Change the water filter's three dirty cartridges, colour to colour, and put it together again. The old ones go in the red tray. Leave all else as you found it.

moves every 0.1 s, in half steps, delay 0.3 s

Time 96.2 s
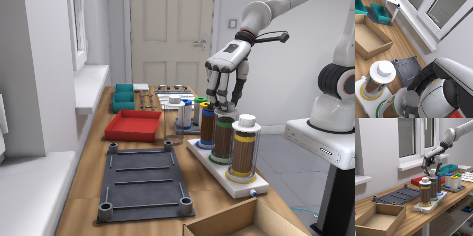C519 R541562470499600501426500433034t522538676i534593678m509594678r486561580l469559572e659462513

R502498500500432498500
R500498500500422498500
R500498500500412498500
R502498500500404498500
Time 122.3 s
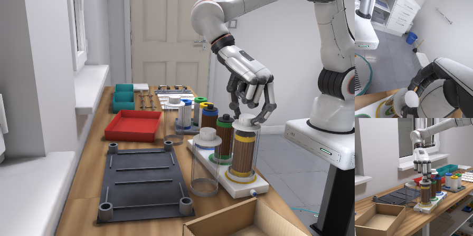C519 R551563442500600500583500444038t526535676i533596678m506593678r485561579l469560572e612472496

R502500502500506500500t495492500i500507500m502511500r500497508l501497507
R502498502500526500500i500503500m502506500r500498505l502496508
R502498502500550500500t497499500r500498509l501498506
R502498504500576500500r500499507l501500502
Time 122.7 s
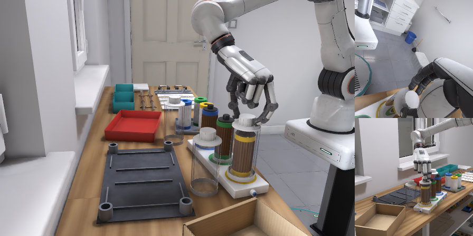C519 R551563443500600500582500442052t526530677i533604678m507602678r485560581l468559575e613472496

R500498504500596502500t499501500r501498504l501500503
R502496504500600502500r500500503
R502496502498598504500
R502498502498588504500
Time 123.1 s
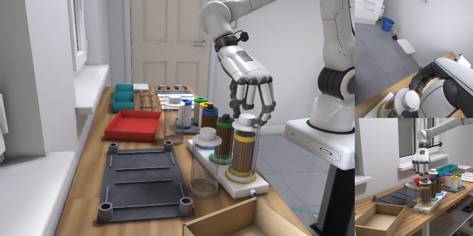C519 R551563443501600501550500413057t522527677i533605678m509605678r486557592l469556582e619468500

R502498502498576504500
R502498502498568504500
R502498502500562504500
R502498502500550504500
